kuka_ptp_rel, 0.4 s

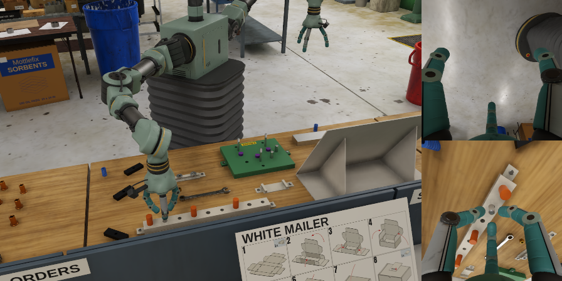R joints 106 84 -118 64 -112 96 -6, 356 -702 65, -1 0 -100, -72 70 1, 27, tips 0 -21 147, 18 11 147, -18 11 147. L joints -10 121 5 106 -89 92 -100, 375 475 235, 0 0 -100, 0 -100 0, 142, tips 0 82 147, 71 -41 147, -71 -41 147. Torso joints 368. Base. Camera 916 -1309 788, -46 72 -52, 85 52 -3

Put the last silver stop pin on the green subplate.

R: PTP_REL {A1 -2.16, A2 -0.42, A3 -0.12, A4 -0.62, A5 2.17, A6 -2.62, A7 0.67}
R: GRIP(26.0)
